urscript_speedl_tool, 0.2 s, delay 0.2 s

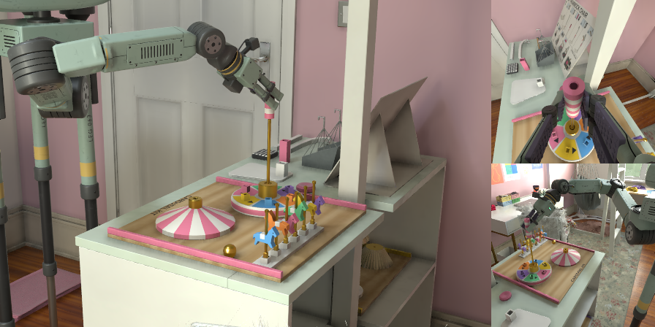R 62 318 1644, 60 61 52, 66 -1 -75, 22. Base. Camera 1364, 0 28 96, 100 -1 0

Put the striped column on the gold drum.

speedl(in_tool([-0.092, -0.001, 0.072, 0.00, 0.00, 0.00]), a=5)
rq_move(254)
set_base([0.000, 0.000, 0.00])
